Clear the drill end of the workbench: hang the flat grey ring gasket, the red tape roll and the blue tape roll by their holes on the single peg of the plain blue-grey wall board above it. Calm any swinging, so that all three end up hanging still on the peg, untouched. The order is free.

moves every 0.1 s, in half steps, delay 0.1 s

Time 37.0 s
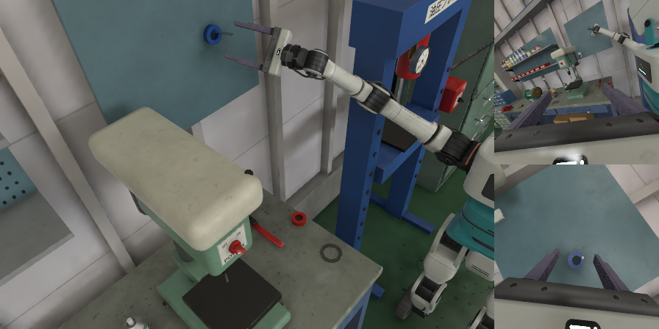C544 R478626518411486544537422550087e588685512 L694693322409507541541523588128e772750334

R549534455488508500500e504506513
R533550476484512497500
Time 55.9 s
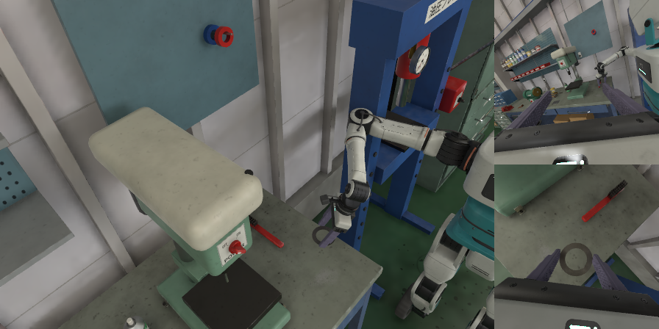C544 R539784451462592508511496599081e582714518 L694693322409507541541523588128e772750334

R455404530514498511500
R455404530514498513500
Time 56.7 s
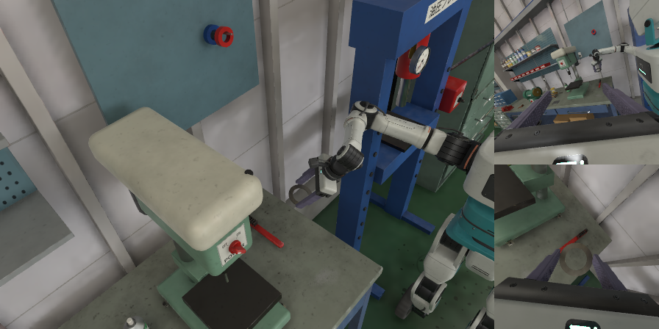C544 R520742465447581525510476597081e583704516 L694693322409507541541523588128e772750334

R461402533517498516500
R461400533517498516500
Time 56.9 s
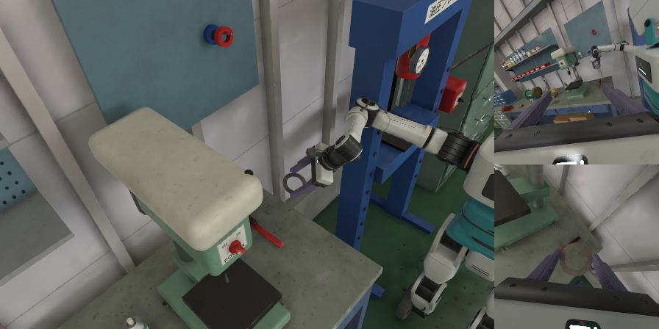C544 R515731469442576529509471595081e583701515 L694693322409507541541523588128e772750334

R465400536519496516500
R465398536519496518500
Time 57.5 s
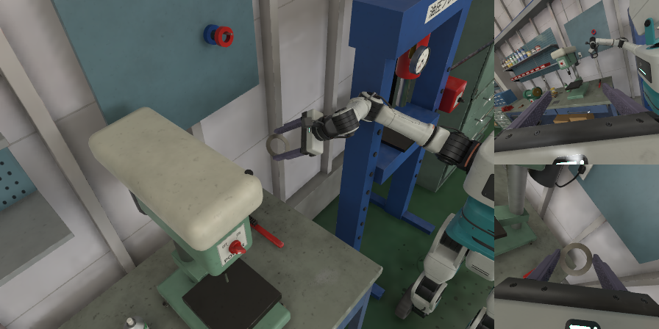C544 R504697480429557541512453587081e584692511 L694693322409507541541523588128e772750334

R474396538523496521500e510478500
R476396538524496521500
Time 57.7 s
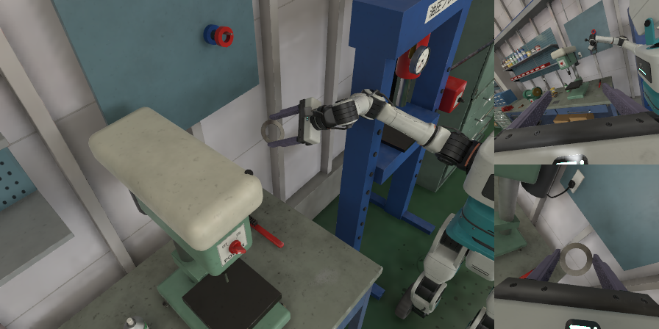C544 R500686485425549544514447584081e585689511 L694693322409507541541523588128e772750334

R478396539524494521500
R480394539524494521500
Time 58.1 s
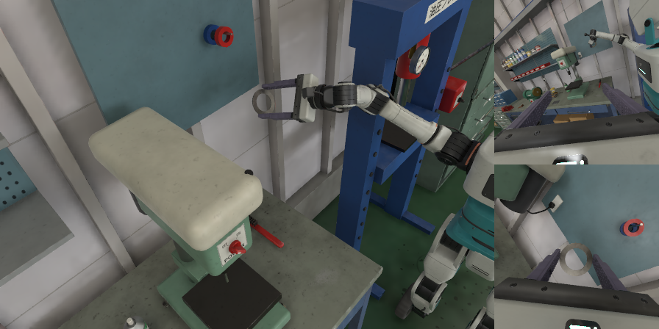C544 R496662493417529548520435574081e588685511 L694693322409507541541523588128e772751334

R480394539526494523500
R480394539526494523500e513486509
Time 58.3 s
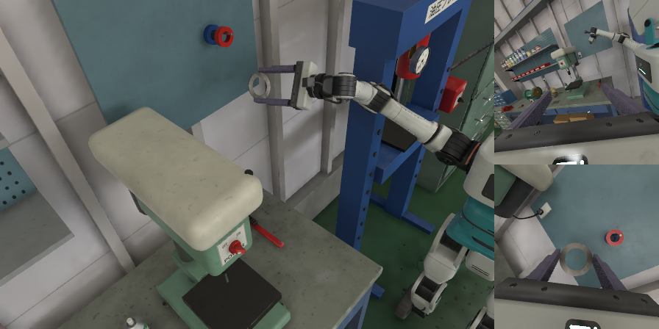C544 R494651498415518549524430567081e589684512 L694693322409507541541523588128e772750334

R480400541524496521500
R478406539523496519500
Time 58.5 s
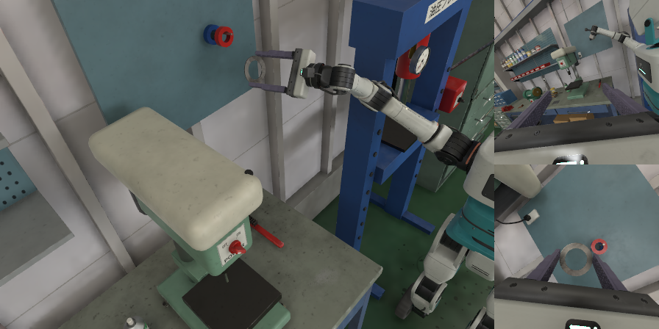C544 R491639502413506548529426561081e590682512 L694693322409507541541523588128e772751334

R474426540519496516500
R469450543512496512500
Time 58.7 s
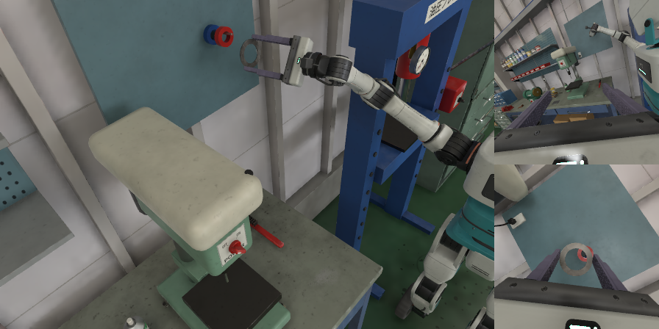C544 R489628507412496547533423555081e591681512 L694693322409507541541523588128e772751334

R463478546507496507500
R459498545
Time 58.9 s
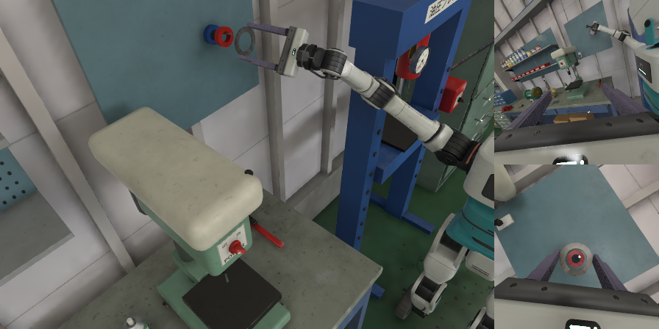C544 R486623511412489546536422551081e591680512 L694693322409507541541523588128e772751334

R459512541
R465518534
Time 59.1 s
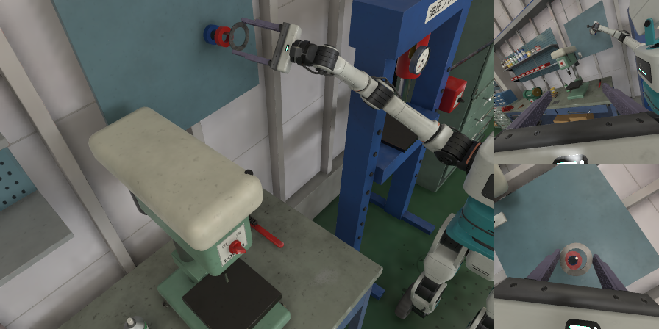C544 R481622517411488545537422550081e590681511 L694693322409507541541523588128e772751334

R472520529
R477520524
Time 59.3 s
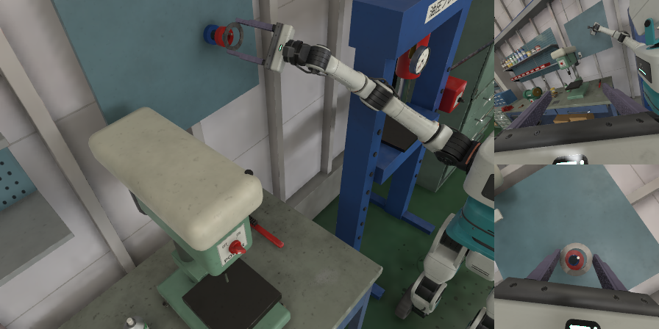C544 R477624520412487545537422551081e590682511 L694693322409507541541523588128e772751334

R484518517
R490518508
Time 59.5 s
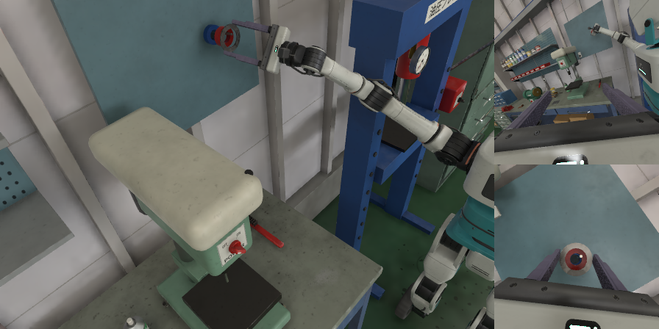C544 R474626523411487545537422551081e589683511 L694693322409507541541523588128e772751334

R495514503500500500525
hold
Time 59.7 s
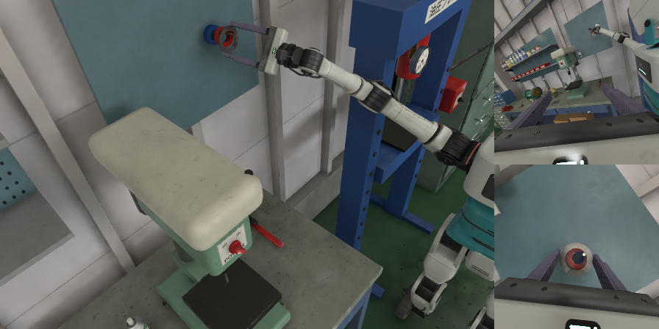C544 R473628524411488545537422551081e589684512 L694693322409507541541523588128e772751334

hold
hold
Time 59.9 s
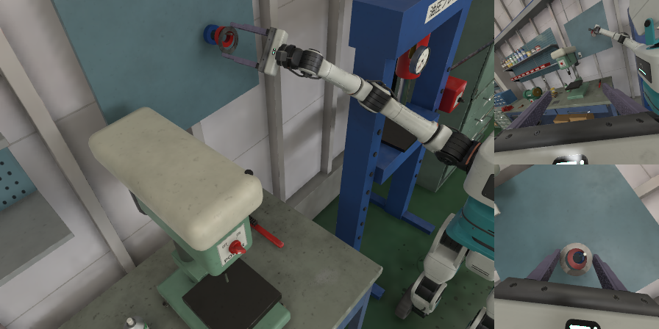C544 R473628524412487545537422550081e589684512 L694693322409507541541523588128e772750334

hold
hold
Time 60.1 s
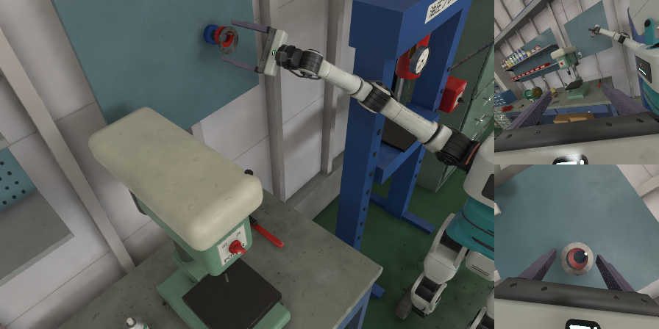C544 R473629524412487545537422550106e589684512 L694693322409507541541523588128e772751334

hold
hold
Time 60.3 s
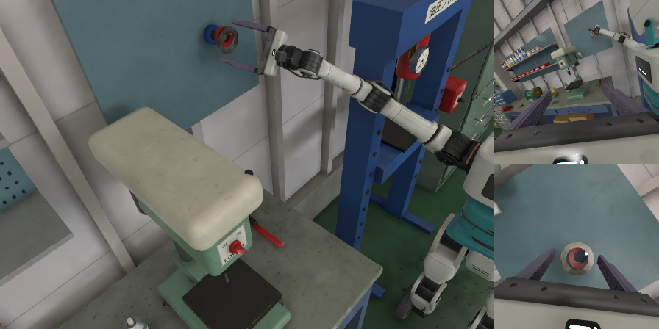C544 R473629524411487545537422551106e589684512 L694693322409507541541523588128e772751334

hold
R518496481
R536494462
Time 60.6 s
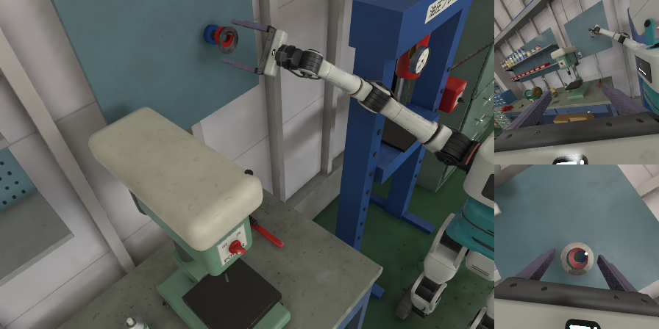C544 R473629524411488545537422551106e589684512 L694693322409507541541523588128e772750334

R545496446e507500516
R545504433500502500522e506498509
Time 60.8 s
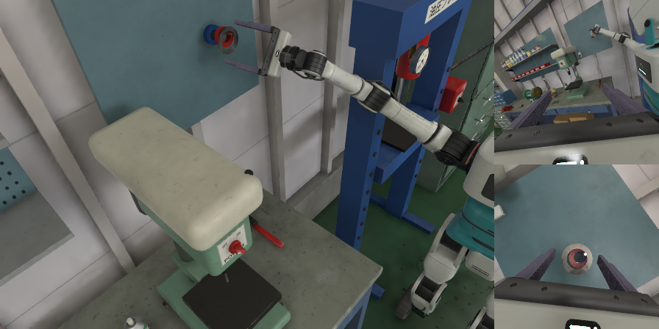C544 R477628520411487545537422551106e589685514 L694693322409507541541523588128e772750334

R534520427e500502500
R522532427e495504493
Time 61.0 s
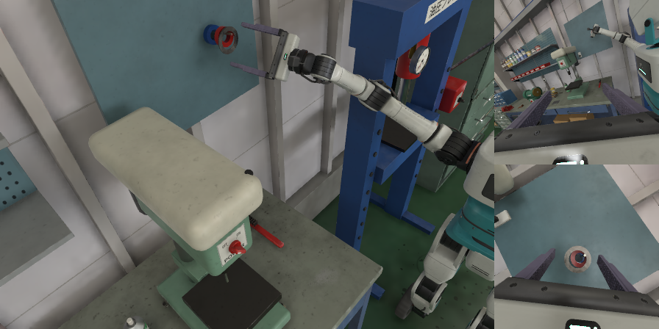C544 R482628513412487545537422550106e590685515 L694693322409507541541523588128e772750334

R512532439
R505524454
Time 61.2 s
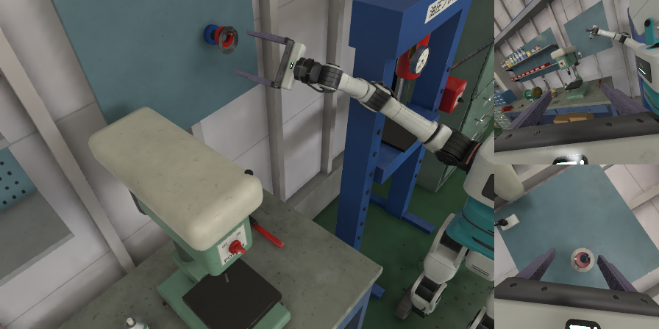C544 R485632505412487545537422550107e589685515 L694693322409507541541523588128e772751334

R501514476
hold
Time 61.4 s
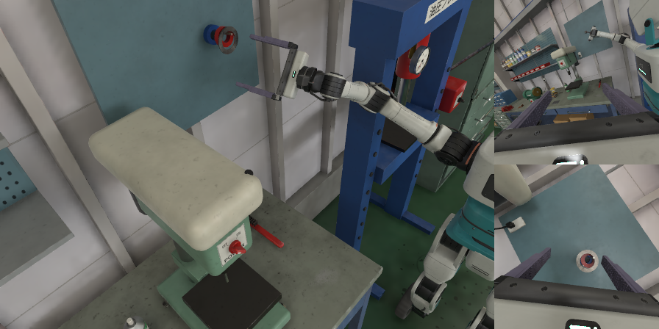C544 R486635500412487545537422550128e589686513 L694693322409507541541523588128e772750334

hold
R500500500
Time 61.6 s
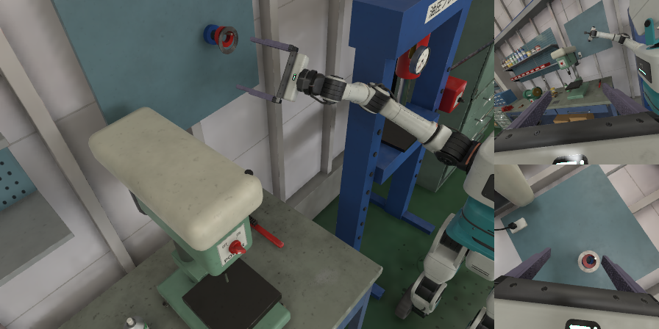C544 R486635499412487546537422550128e588686513 L694693322409507541541523588128e772750334

hold
hold
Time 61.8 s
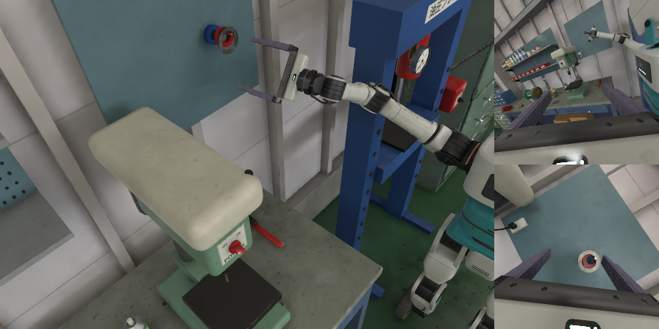C544 R486635499412487546537422550128e588686513 L694693322409507541541523588128e772750334

hold
hold
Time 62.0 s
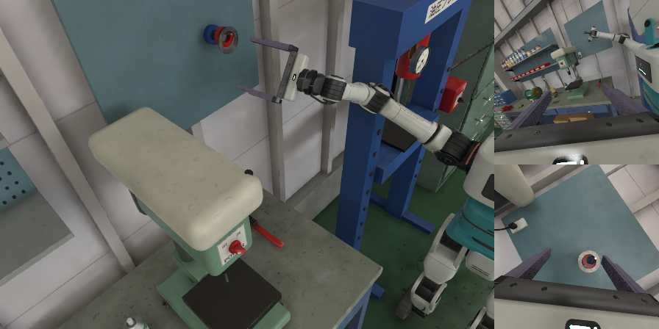C544 R486635499412487545537422550128e588686513 L694693322409507541541523588128e772750334

hold
hold
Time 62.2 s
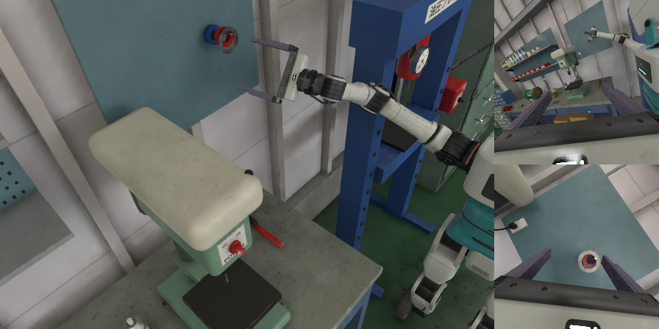C544 R486635499412487545537422550128e588686513 L694693322409507541541523588128e772750334

done
